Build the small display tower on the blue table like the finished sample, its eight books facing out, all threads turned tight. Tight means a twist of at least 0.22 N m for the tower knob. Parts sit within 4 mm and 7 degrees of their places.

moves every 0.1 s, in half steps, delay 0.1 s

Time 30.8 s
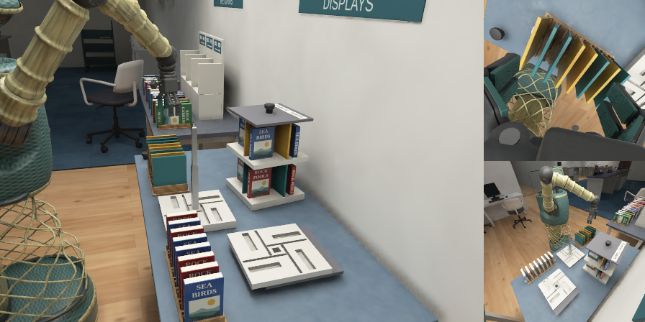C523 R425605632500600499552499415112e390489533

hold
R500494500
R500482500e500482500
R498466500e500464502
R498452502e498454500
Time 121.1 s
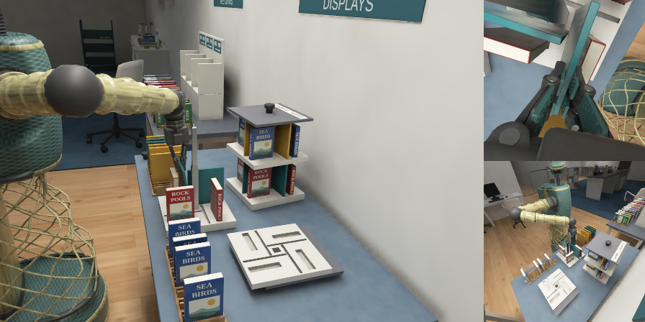C523 R446634561507600498405506469007e407543451

R510502499502500508500
R508500500502500508500
R508502500502500506500
R506506500
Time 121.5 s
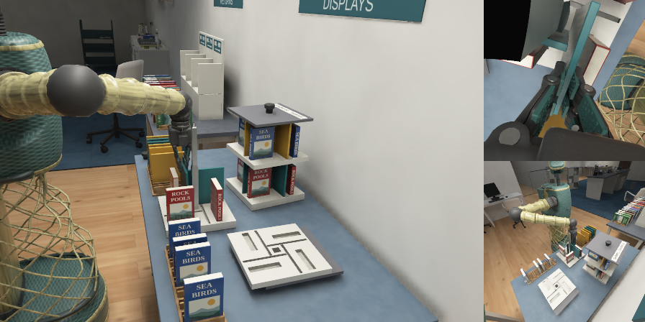C523 R448635560501600499405501469007e408543452

R502508499
R501510498
hold
R500502500500500500510
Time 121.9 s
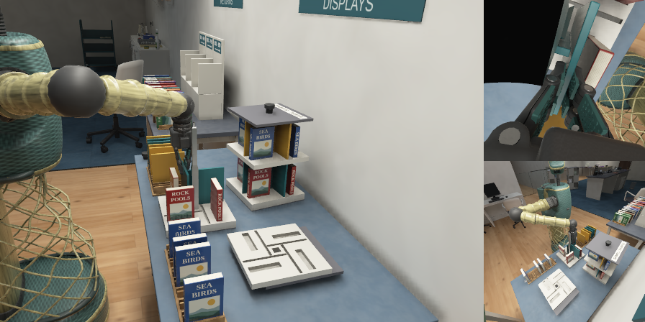C523 R449637560500600500405500469007e409544452

R501500502498500501506
hold
hold
R498498501
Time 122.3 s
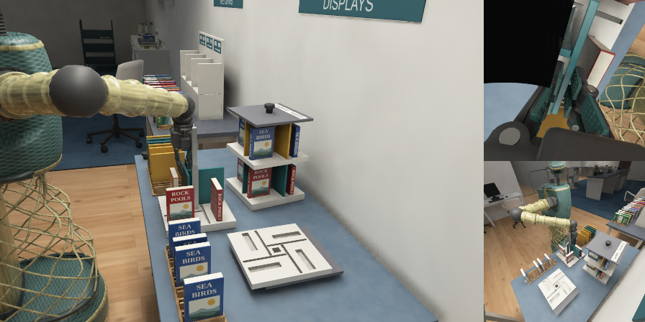C523 R449637560500600499405499469014e409544452

hold
hold
R500476500
R499452502
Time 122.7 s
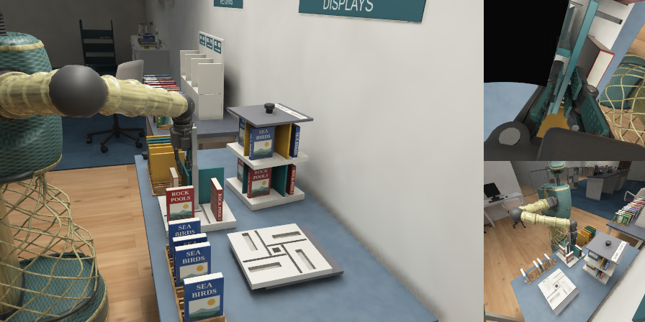C523 R449637560500600499405499469014e409544452

R494430510500494500500e490484492
R486424525500484500507e497478503
R471446554500466500500e519470532
R456474583500448500500e539462558
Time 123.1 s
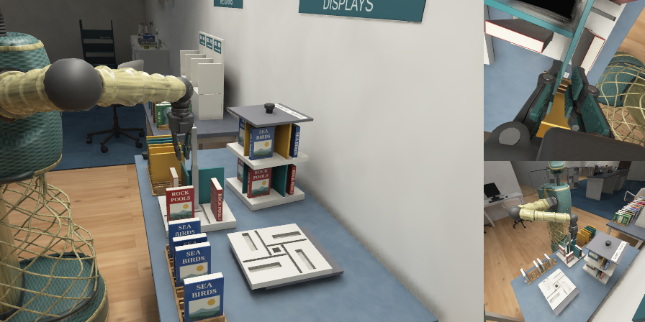C523 R447622564500600500408500461020e407540452

R447496602500438500500e553460579
R444504607500434500500e556462592
R442510607500432500500e558470598
R443510609500430500500e556474607
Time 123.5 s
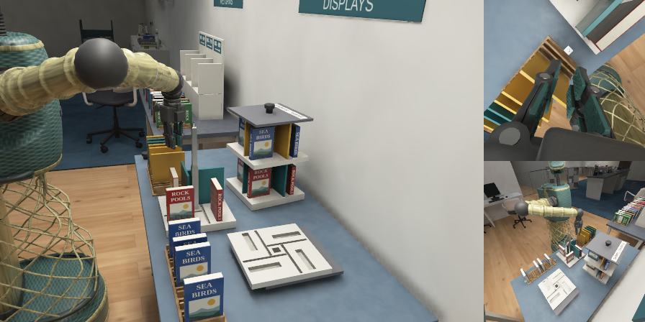C523 R436621585500600499436499423021e418532468

R443510609501430502500e553478610
R441510610501432502500e549484611
R441510610502432501500e544490616
R442512607502432501500e539494620
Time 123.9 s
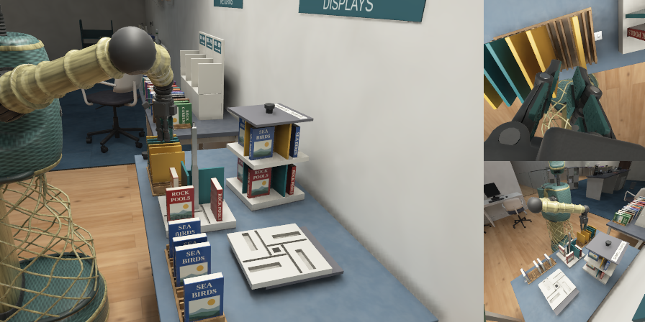C523 R423623609500600498482498402021e429526492

R447512600502436499500e531498614
R454514587500444500500e526506601
R470526556501464502500
R488534526502484501500
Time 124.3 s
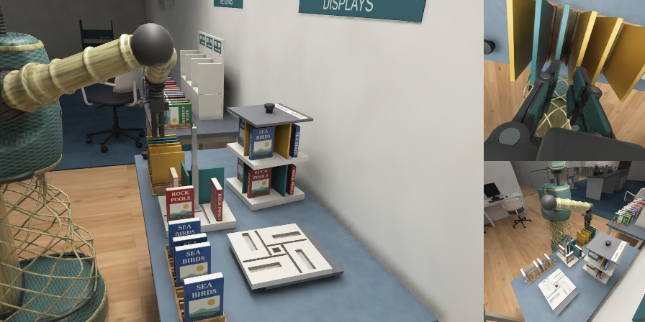C523 R412626629500600498527498404021e436525517

R498524507
hold
hold
hold
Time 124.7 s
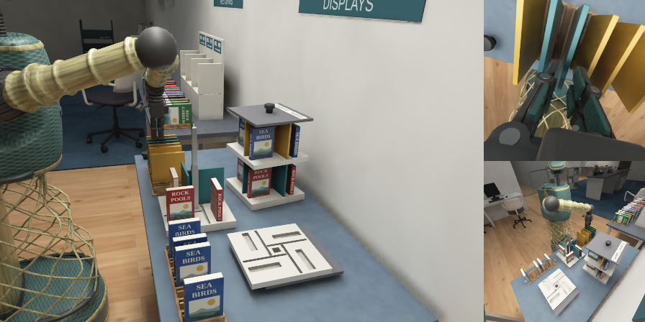C523 R412630630499600499530499405021e438528522

hold
hold
hold
R501520502499498498500
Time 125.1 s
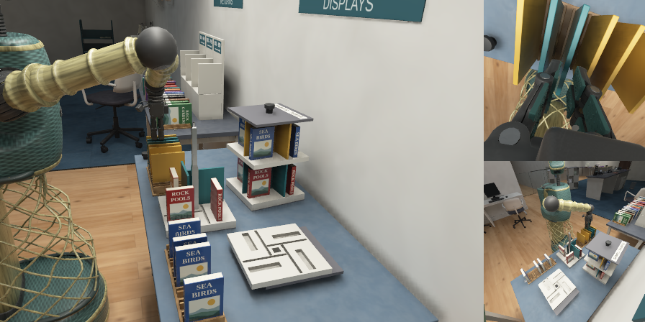C523 R412630630499600499530499405021e438528522

R502540501e509522512
R501548502e511528511
R500544500e509524512
R498526501
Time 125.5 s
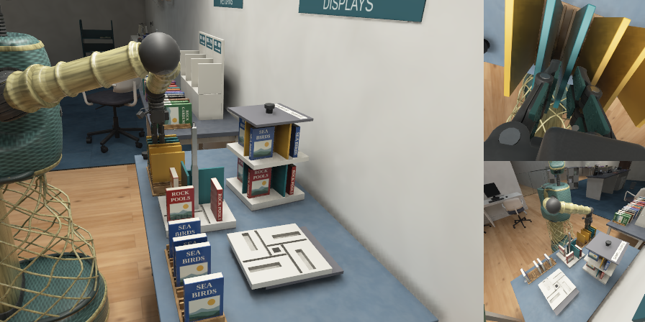C523 R412639631500600499531499405021e440531524

R498508501
hold
R500498500500500500479
hold
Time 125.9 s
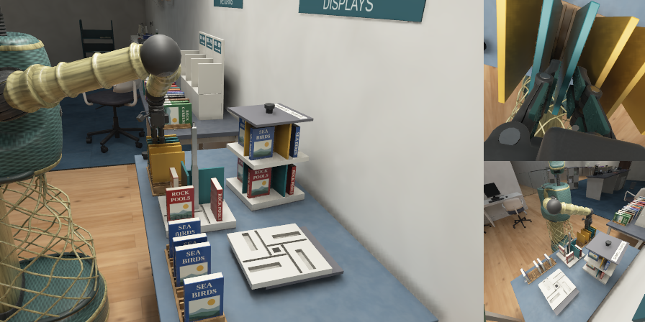C523 R412641631500600499531499405020e440533525

hold
hold
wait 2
R498476501
R498450501e491478484
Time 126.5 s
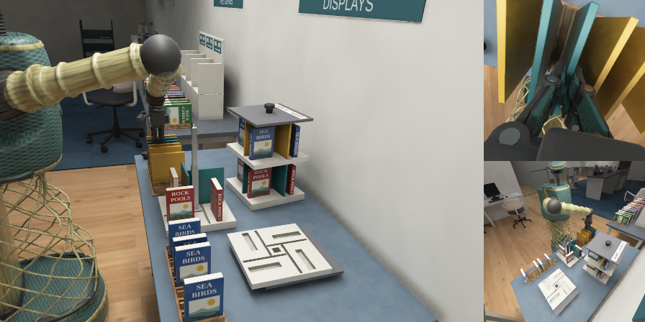C523 R412641631500600499531499405007e440533525

R500424500e485464477
R499406498e479454477
R500388500e476446473
R500380500e474446472
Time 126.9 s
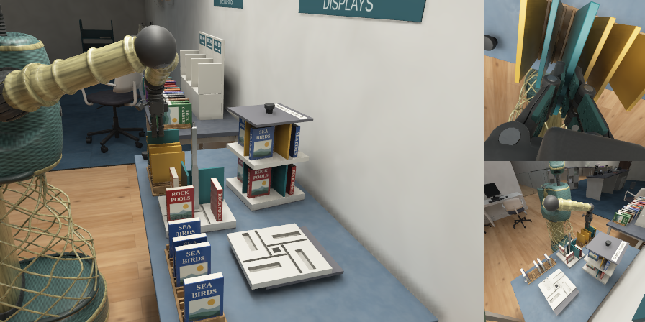C523 R412626630500600499531499405007e437525521

R505380495500496500500e472452466
R515392486500492500500e472462460
R539422462500482500500e479488439
R564456439500470500500e484514419
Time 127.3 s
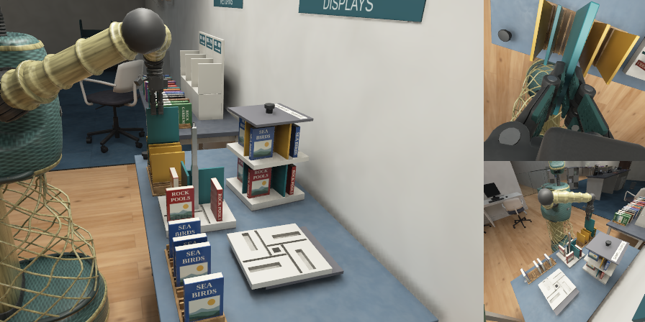C523 R413600629500600499534499406007e431515513

R580482422502464499500e486538404
R587494416501460498500e484544405
R589496415501458498500e481546408
R589496417501458498500e477540417
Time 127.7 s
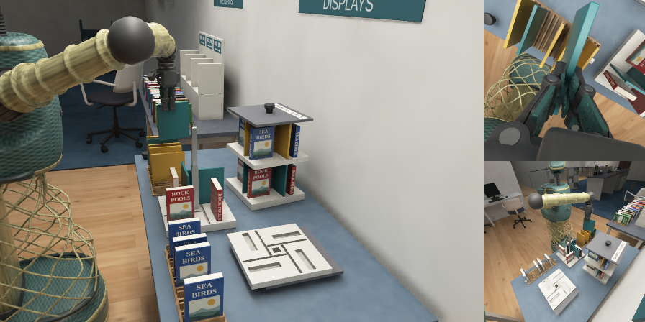C523 R429594613500600501557501418007e428522493

R589498415501458498500e475538424
R589498415499458496500e477540430
R589496415499460496500e477540438
R589496415501460498500e476536444
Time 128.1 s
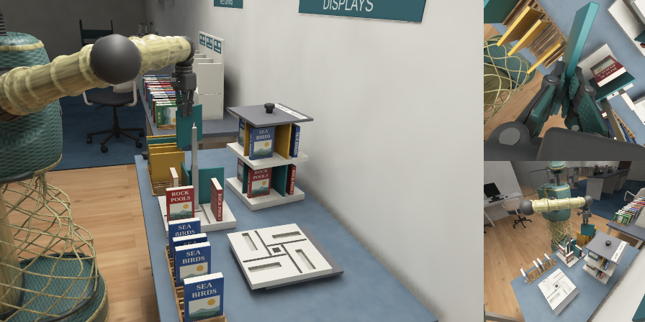C523 R449594595500600502580502440007e422531476

R589496415502458499500e479534452
R589496415499458498500
R583498411499458498500
R576496407501456498500e476526459
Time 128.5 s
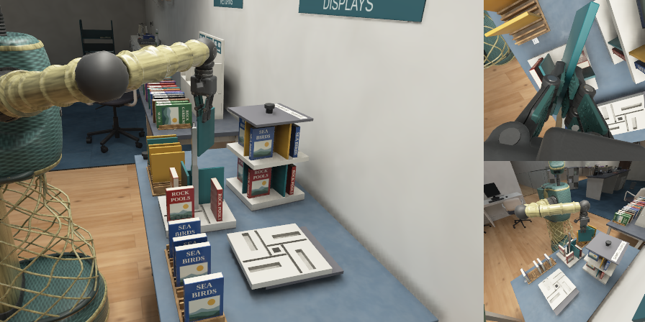C523 R468593576498600504595503468007e418538465

R554496396501454498500e470532452
R531496386500454500500e459532443
R503496381500454500500e447532434
R483500384500456500500e439538430
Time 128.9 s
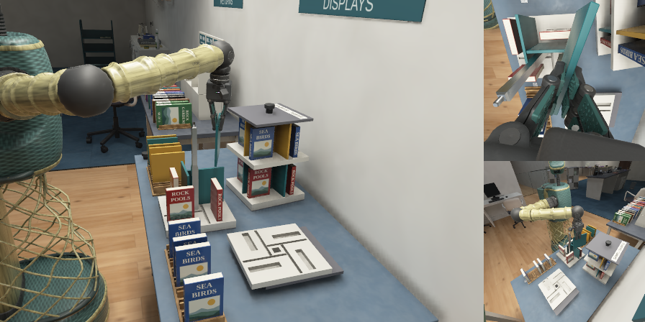C523 R480592553497600504600503501007e410545454

R477522403500464500500
R480550427500474500500
R489584460498486501500
R496608487498494501500
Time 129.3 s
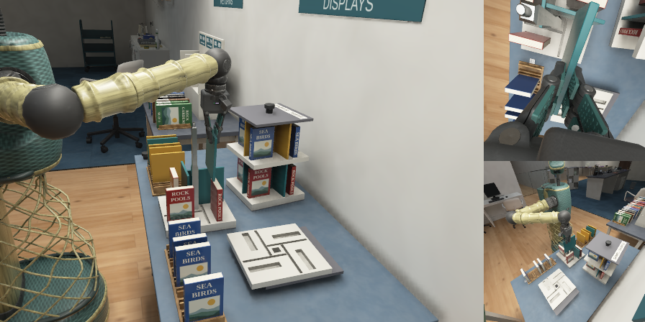C523 R477598531495600504596503528007e398553440

R500618500
R499616504
R497590503e504524501
R499560502
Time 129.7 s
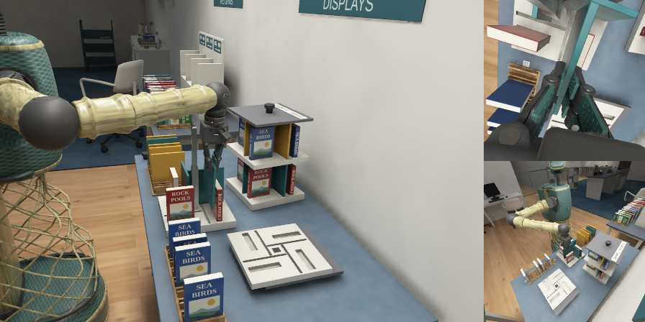C523 R477623529495600503595504531007e398558439

R499530502
hold
hold
hold
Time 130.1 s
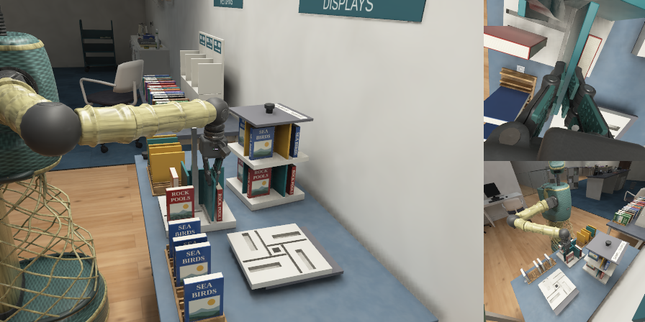C523 R476631529495600504595504531007e398561439

hold
hold
R497502503501500502500
R493504504499500504500
R491506505497500505500
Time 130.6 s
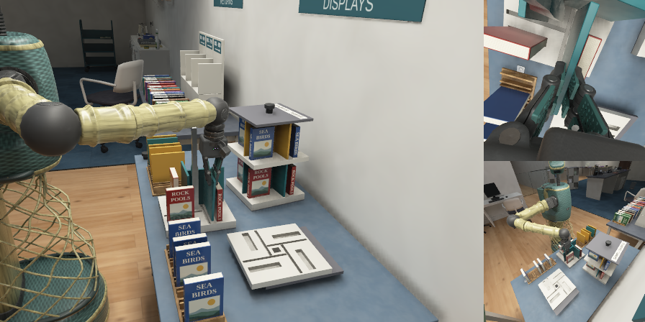C523 R476631530494600504595504531007e398561439

R491506505498500507500
R493506504
R497506503
R500504500
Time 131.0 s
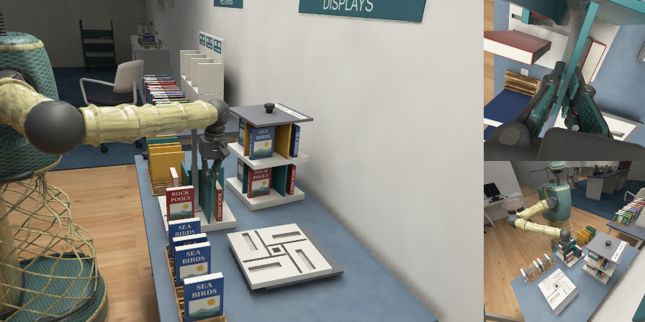C523 R475633530490600502595508531007e399561440

R506502498
R508502498
R500502500499498496500
R492500502498498492500
